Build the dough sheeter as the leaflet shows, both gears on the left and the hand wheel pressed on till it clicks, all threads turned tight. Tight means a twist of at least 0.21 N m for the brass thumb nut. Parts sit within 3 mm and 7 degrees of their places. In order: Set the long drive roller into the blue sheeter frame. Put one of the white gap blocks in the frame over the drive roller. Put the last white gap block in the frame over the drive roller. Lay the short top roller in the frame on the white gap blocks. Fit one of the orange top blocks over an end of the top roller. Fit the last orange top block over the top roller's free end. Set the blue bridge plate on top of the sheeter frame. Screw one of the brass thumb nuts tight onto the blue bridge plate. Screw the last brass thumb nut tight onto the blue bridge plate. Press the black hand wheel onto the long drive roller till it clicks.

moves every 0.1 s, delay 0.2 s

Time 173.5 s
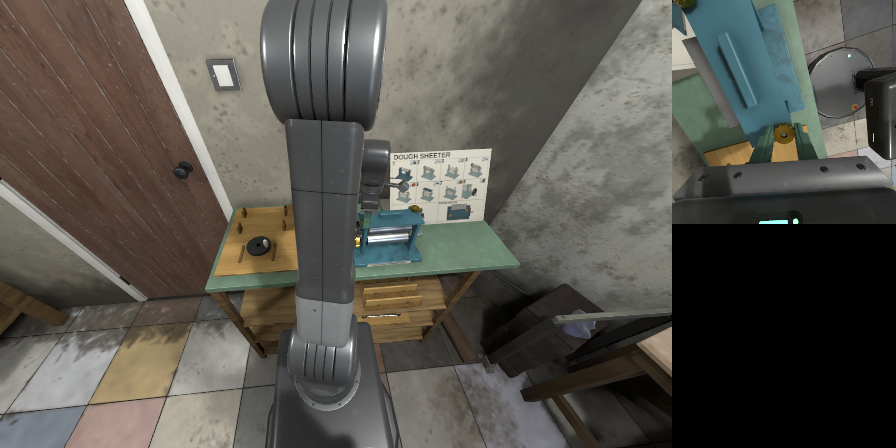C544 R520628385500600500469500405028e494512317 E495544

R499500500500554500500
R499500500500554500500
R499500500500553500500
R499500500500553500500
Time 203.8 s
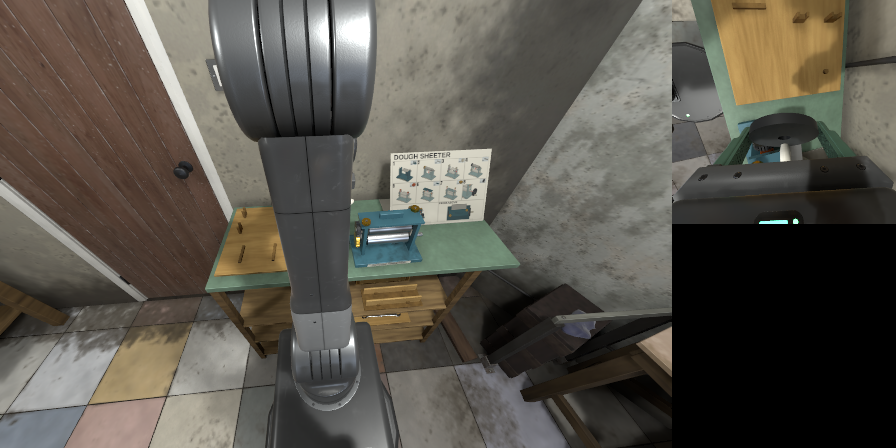C544 R502615396492597525492475596089e490510304 E495544

R545487501504494514500
R547490501504494513500
R547492501503494512500
R548494502503494512500
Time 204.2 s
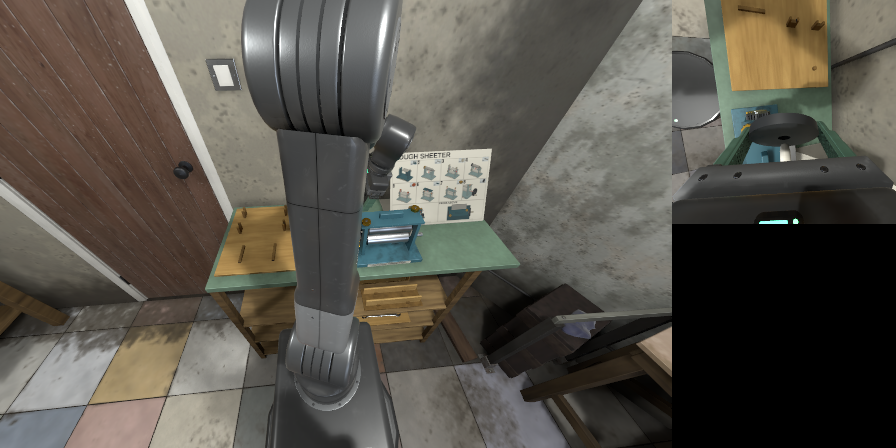C544 R522609397472592529489467594089e497511309 E495544

R549496502503494513500
R549497501503494514500
R549497500503494514500
R548499500503494514500
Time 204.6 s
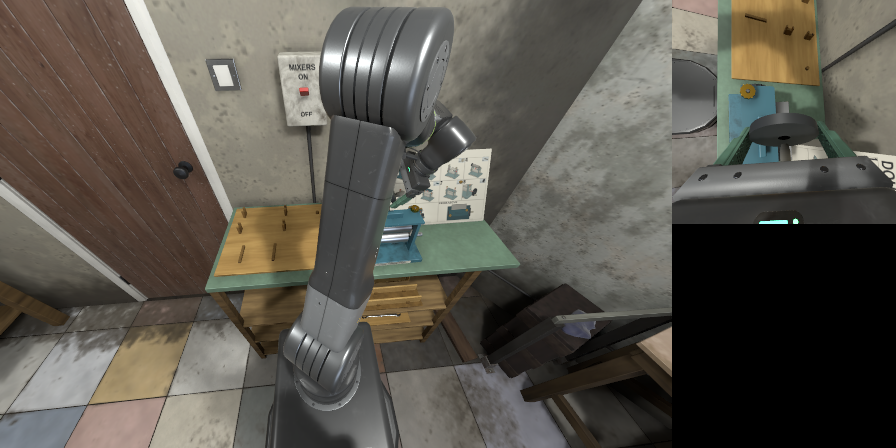C544 R546607398449581529488460591089e512516322 E495544

R547502501503494514500
R544511501503494513500
R540521500502495511500
R530533499501497509500
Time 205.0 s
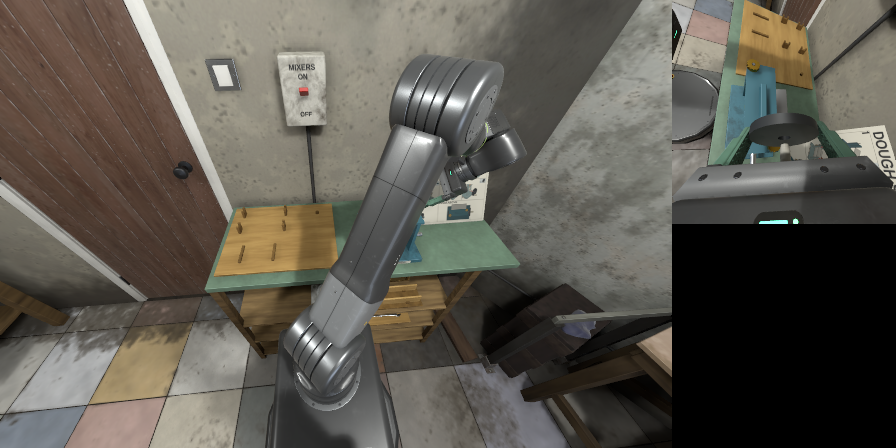C544 R564609398433569527488454588089e534528333 E495544

R520543499501498506500
R515548500501498504500
R514549500501498504500
R513549499501499504500
